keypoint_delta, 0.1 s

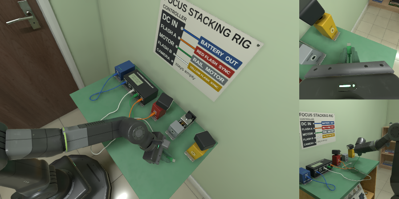R 143 624 137, 67 71 -23, -32 0 -95, 14. Base. Camera 701, 9 82 56, 99 -10 0

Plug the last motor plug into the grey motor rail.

R504495485498500515514500539 B500500500
